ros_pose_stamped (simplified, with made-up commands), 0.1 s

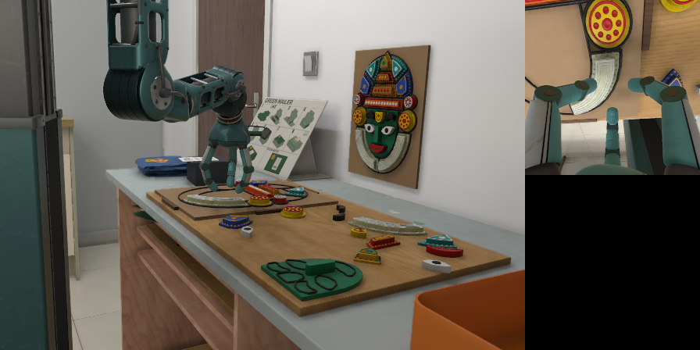R 266 254 78, -2 1 -100, -36 -93 0, 49, tips 0 -33 152, 28 16 153, -28 16 152. Base. Camera 67 -801 302, 25 95 -18, 97 -25 3
pose: {position: {x: 0.2661, y: 0.2544, z: 0.0779}, orientation: {x: -0.983, y: 0.181, z: 0.010, w: 0.003}}
gripper: {position: 0.0489}
thumb: {thumb_x: 0.0000, thumb_y: -0.0329, thumb_z: 0.1522}
index: {index_x: 0.0285, index_y: 0.0164, index_z: 0.1526}
middle: {middle_x: -0.0280, middle_y: 0.0162, middle_z: 0.1524}
base: {forward: 0.0000, left: 0.0000, turn_left: 0.000}

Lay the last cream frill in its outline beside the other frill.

pose: {position: {x: 0.3126, y: 0.2211, z: 0.0798}, orientation: {x: -0.974, y: 0.228, z: 0.006, w: 0.001}}
gripper: {position: 0.0485}
thumb: {thumb_x: 0.0000, thumb_y: -0.0327, thumb_z: 0.1518}
index: {index_x: 0.0283, index_y: 0.0164, index_z: 0.1527}
middle: {middle_x: -0.0278, middle_y: 0.0159, middle_z: 0.1516}
base: {forward: -0.0001, left: 0.0000, turn_left: 0.000}
